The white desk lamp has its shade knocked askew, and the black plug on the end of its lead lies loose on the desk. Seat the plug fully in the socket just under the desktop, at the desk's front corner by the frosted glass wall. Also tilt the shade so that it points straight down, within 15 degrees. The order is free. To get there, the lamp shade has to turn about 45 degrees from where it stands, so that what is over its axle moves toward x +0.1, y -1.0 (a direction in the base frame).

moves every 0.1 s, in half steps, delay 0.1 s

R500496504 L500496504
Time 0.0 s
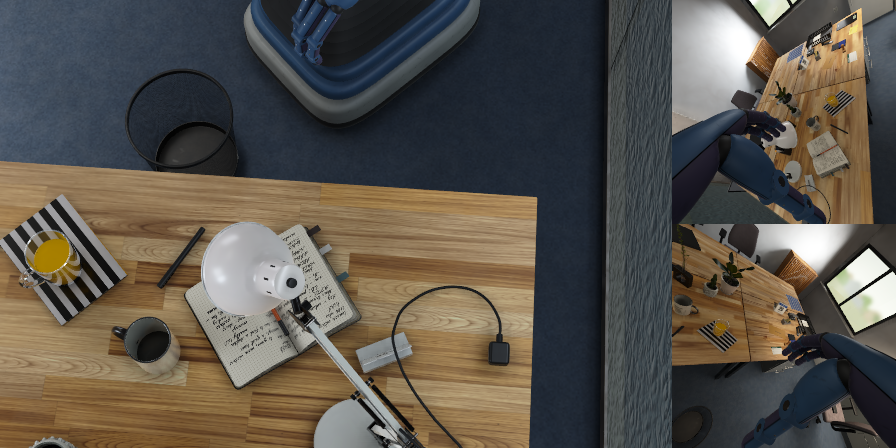C570 R381837513500600500423500436116t515473639i523611642m506611642r489611637e342824632 L489827440500600500577500564116t515527639i523389642m506389642r489389637e601842491

L496500500497500499500t500497501i500504500m500504500r500504500
L488506492497498497500t500494502i500507500m500507500r500507500
L472518479493496494500t500491502i500510500m500510500r500510500
L456530464488496492500t500490501i500511500m500511500r500511500
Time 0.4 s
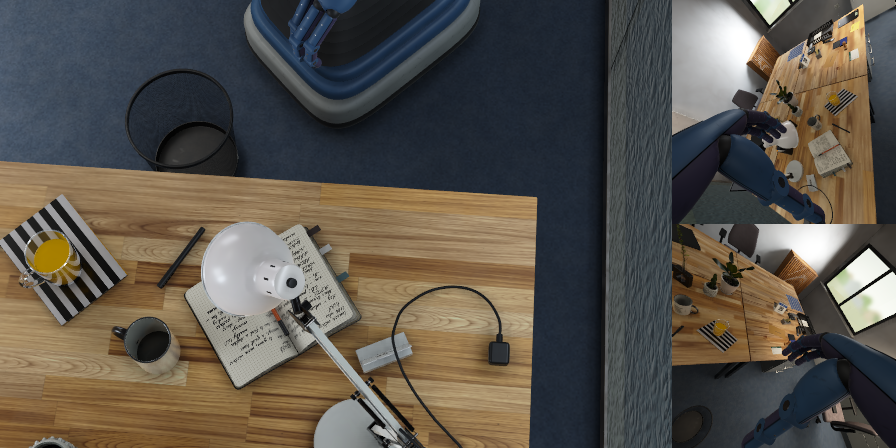C570 R381837513500600500423500436116t515473639i523611642m506611642r489611637e342824632 L486829437502600498576500565110t515521641i523396642m506396642r489396637e600840491

L443540454485496489500t500491503i500511500m500511500r500511500
L436546448482494488500t500491501i500511500m500511500r500511500
L432550443480494487500t500489500i500510500m500511500r500510500
L432552443480494487500t500491501i500501500m500499500r500505500
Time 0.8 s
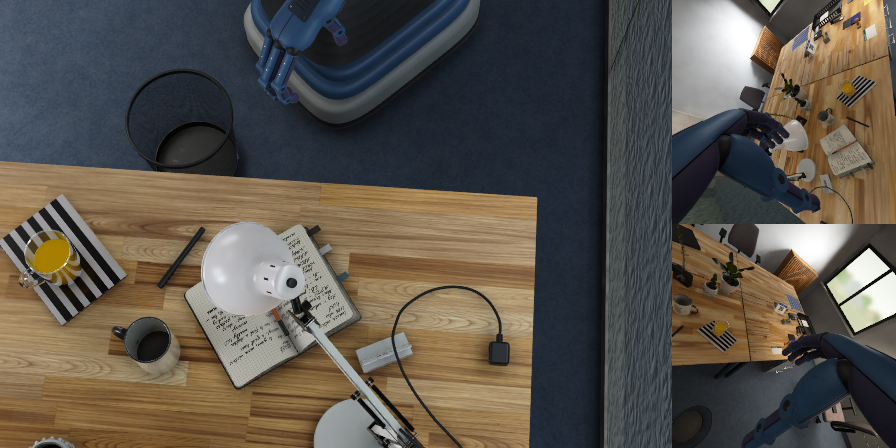C570 R380837513500600500423500436116t515473639i523611642m506611642r489611637e342824632 L475838427511599488573500568086t515510643i523409642m506409642r490408637e594834490

L434550442478494487500t500491504i500504500m500500499r500503500
L434550442478494487500t500505500i500502500m500502500
L432550443478496487500t500503496i500505500r500504500
R501498504 L430552444475496486500t500503496i500503500m500505501r500503500
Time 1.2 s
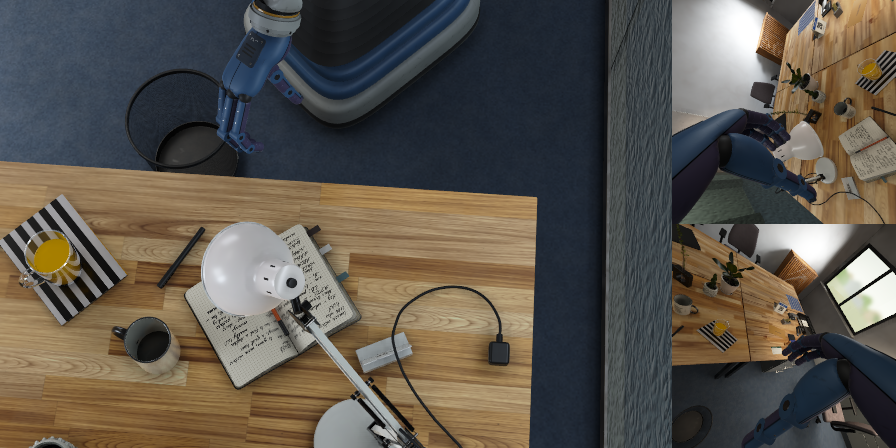C570 R381837513500600500423500436116t515473639i523611642m506611642r489611637e342824632 L461850413522594474570503571078t515505645i523413642m506412642r490412637e580824488

L432554443474496484500m500503500
L432552443473496485500
L434550447473498487500t500497500
L440546453474498489500t500497500
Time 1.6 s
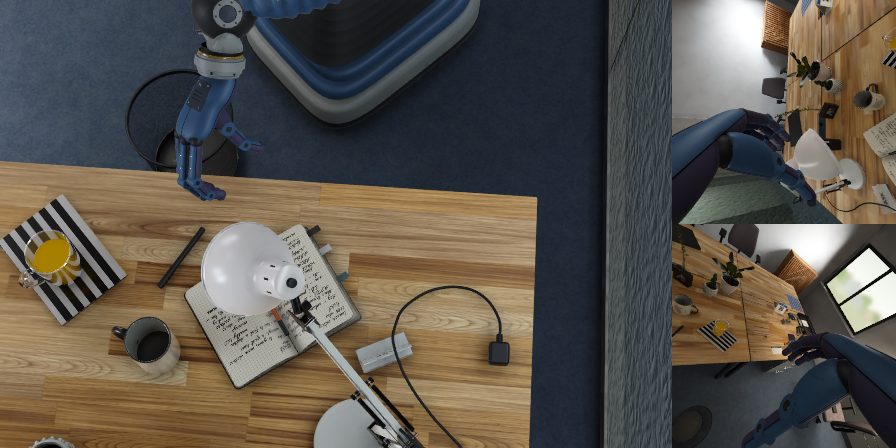C570 R381837513500600500423500436116t515473639i523611642m506611642r489611637e342824632 L446861399534585459569508572075t515506642i523416642m506415642r490415637e562815486

L453536463479498491500t500497500e430504474
L469522476484500493500t500493502i500504500m500503500e459524467
L487508488t500481504i499512499m500506499e480528471
L497498499t499500500i500499500m501500500e492516484
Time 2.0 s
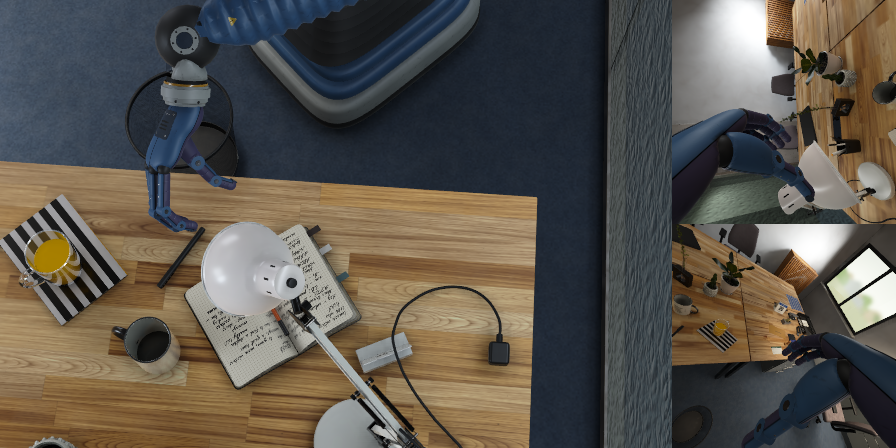C570 R381837513500600500423500436116t515473639i523611642m506611642r489611637e343824632 L438869391540576449569512571067t515500643i523418642m506417642r490415637e548815481

Li500496500m500498500
hold
hold
L499498503
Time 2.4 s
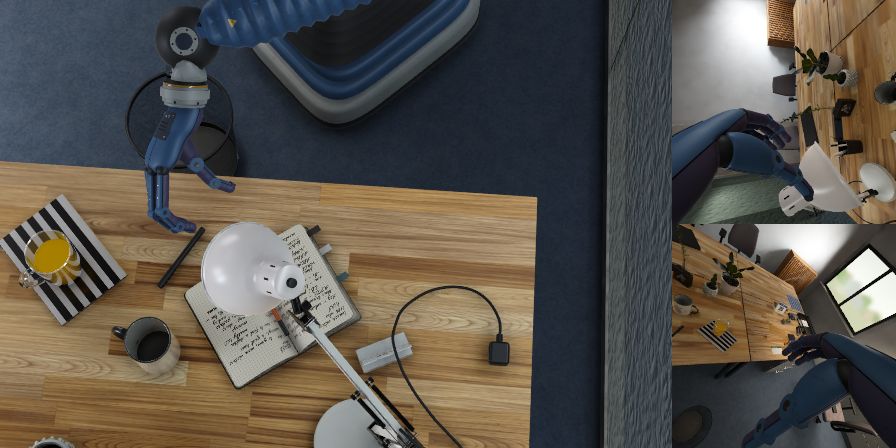C570 R381837513500600500423500436116t515473639i523611642m506611642r489611637e342824632 L437868391539576448569513571069t514501643i523417642m506417642r490415637e548816480

hold
L501494504
hold
hold
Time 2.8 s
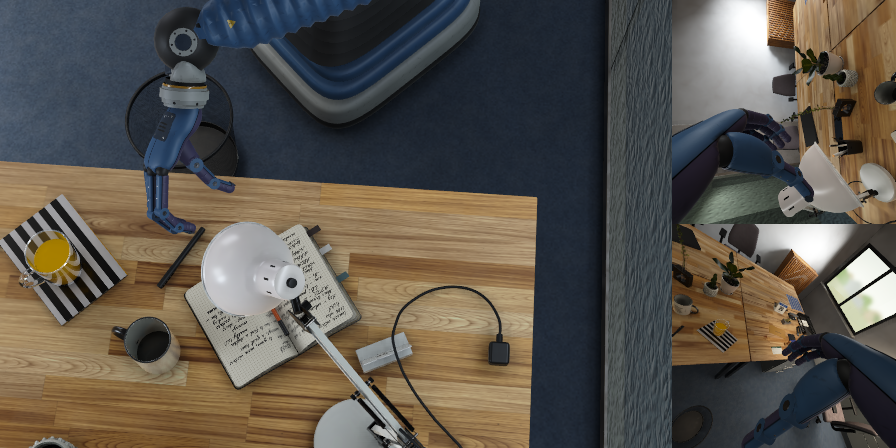C570 R381837513500600500423500436116t515473639i523611642m506611642r489611637e343824632 L437869390539576449569513571070t514501643i523417642m506416642r490415637e548816480

hold
hold
L506504498
L512514491
L521528481
